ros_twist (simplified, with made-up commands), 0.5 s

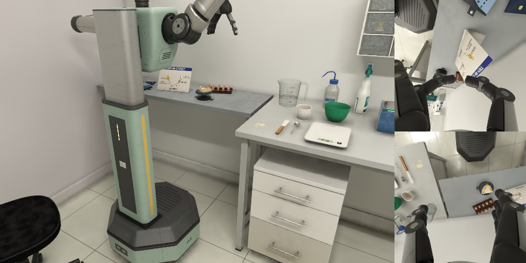R 384 -232 1212, 0 -1 -100, 0 100 -1, 126, tips 0 -75 145, 23 74 147, 0 74 147, -23 74 147. L 433 351 1020, 23 -42 -88, 89 45 3, 16, tips 0 18 129, 23 -103 129, 0 -16 131, -23 -103 129. Base. Camera -948 -1033 1350, 73 54 -41, 59 -81 -1

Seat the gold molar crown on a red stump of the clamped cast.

right_twist: {linear: {x: 0.000, y: 0.001, z: 0.000}, angular: {x: 0.00, y: 0.00, z: 0.00}}
right_gripper: {position: 0.126}
right_thumb: {thumb_x: 0.000, thumb_y: 0.000, thumb_z: 0.000}
right_index: {index_x: 0.000, index_y: 0.000, index_z: 0.000}
right_middle: {middle_x: 0.000, middle_y: 0.000, middle_z: 0.000}
right_ring: {ring_x: 0.000, ring_y: 0.000, ring_z: 0.000}
left_twist: {linear: {x: -0.160, y: 0.123, z: -0.049}, angular: {x: -0.12, y: -0.12, z: 0.39}}
left_gripper: {position: 0.016}
left_thumb: {thumb_x: 0.000, thumb_y: 0.000, thumb_z: 0.000}
left_index: {index_x: 0.000, index_y: 0.000, index_z: 0.000}
left_middle: {middle_x: 0.000, middle_y: 0.000, middle_z: 0.000}
left_ring: {ring_x: 0.000, ring_y: 0.000, ring_z: 0.000}
cmd_vel: {linear: {x: 0.000, y: 0.000}, angular: {z: 0.000}}
